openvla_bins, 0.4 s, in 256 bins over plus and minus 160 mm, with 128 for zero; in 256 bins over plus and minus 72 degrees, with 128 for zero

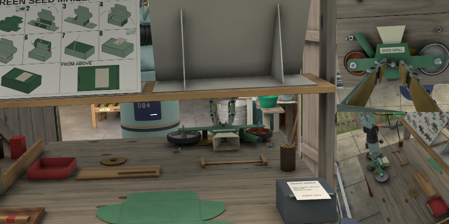R 206 28 1871, 5 98 21, -98 1 21, 41. Camera 1363, -5 -98 -21

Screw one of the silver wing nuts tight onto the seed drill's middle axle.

128 128 128 125 79 118 59
